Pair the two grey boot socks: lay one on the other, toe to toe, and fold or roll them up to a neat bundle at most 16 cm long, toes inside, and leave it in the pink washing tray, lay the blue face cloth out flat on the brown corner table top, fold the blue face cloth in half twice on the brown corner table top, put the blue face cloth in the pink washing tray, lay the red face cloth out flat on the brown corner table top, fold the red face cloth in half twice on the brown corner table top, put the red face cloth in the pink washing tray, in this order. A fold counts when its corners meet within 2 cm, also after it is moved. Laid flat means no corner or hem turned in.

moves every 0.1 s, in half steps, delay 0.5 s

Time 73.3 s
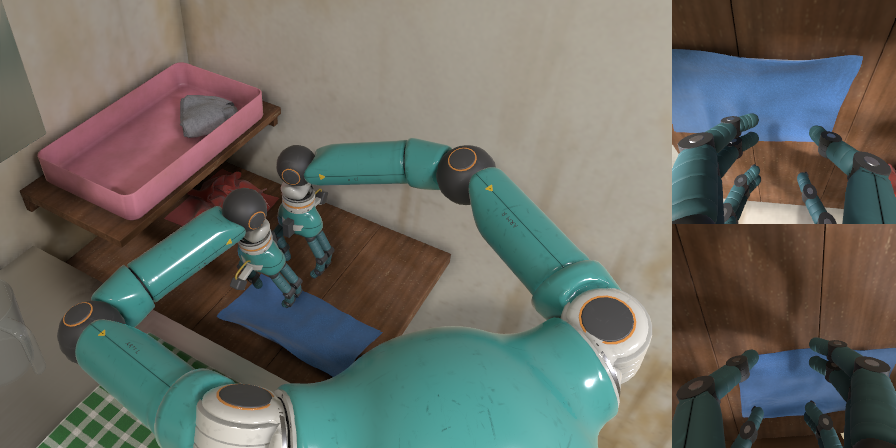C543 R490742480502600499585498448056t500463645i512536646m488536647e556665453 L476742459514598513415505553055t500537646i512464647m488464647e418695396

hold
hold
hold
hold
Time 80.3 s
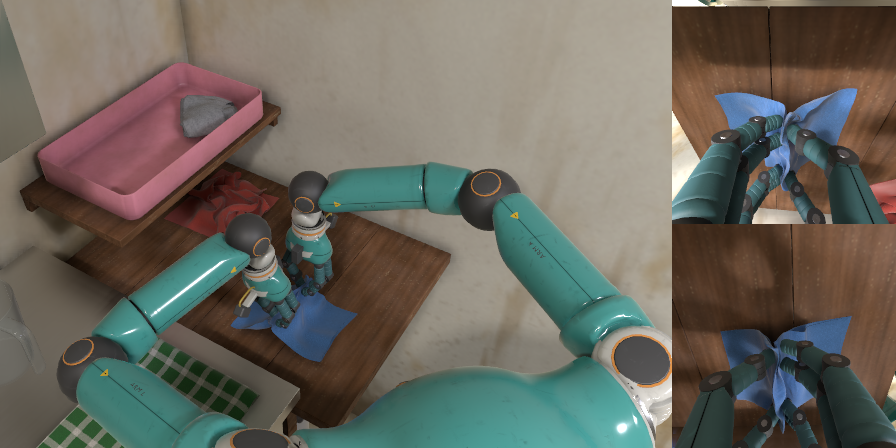C543 R492740467496600502585504448003t500483645i512503646m488501647e562664441 L479740447515598514416505554000t500510646i512491647m488494648e421694383

R476472522507498512500 L476470519507498510500
R482478517505498509500 L481478515505498509500
R491488509503500505500 L490488507
R497496504 L496496502501500502500
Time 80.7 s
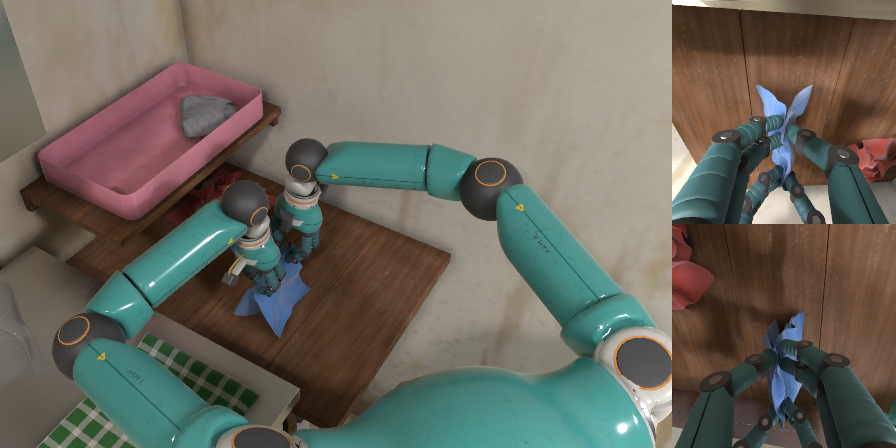C543 R483725475484598510585519451002t500483645i512503646m488501647e560659439 L471726454502598521415491552000t500510646i512491646m488494648e422685386

L500500500
hold
hold
R519510490504500503500 L518510488503500505500
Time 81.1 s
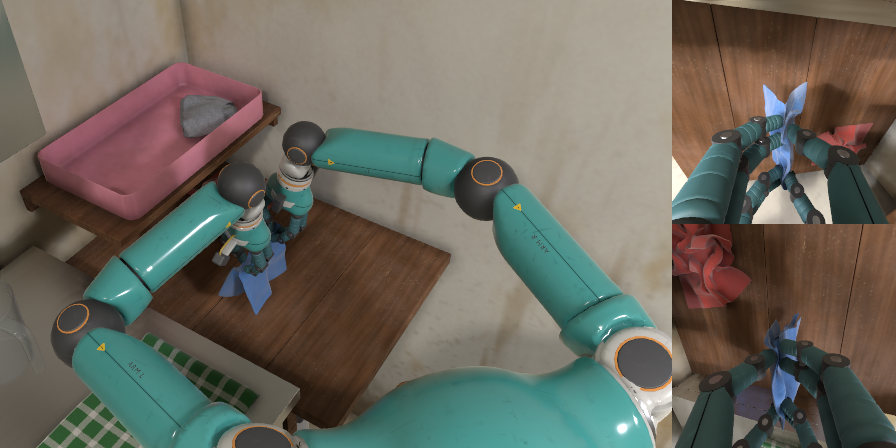C543 R478718480476596514584528454002t500483645i512503646m488501647e558658438 L465719459494596526415481549000t500510646i512492646m488495648e422680387

R541520478506500508500 L540520476506500511500
R558528469508500511500 L559528466507502512500
R568534461509502513500 L568534461509502513500
R572542457507502512500 L569542459508500511500
